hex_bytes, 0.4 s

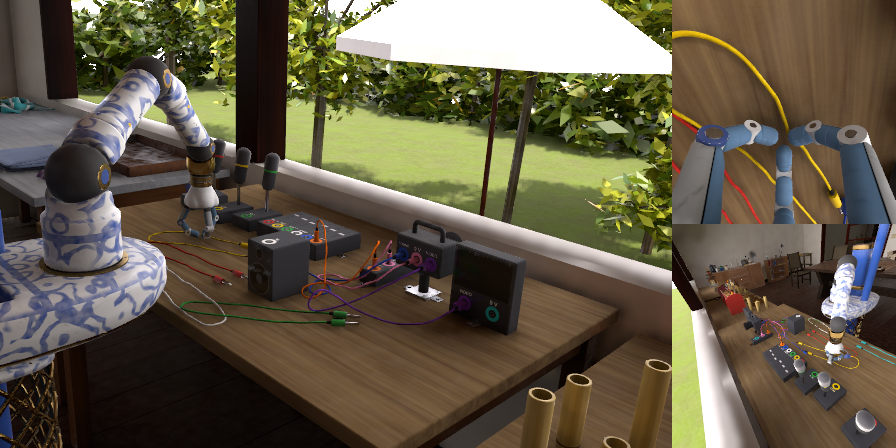R -341 608 1719, 0 100 0, 100 0 5, 13, tips 0 -16 132, 12 7 132, -12 7 132. Base. Camera 1376, 1 31 95, 100 -5 0

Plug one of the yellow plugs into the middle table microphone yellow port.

7FC80A7EA800800800D6C8007EA8008138088007EF8097FF800800800
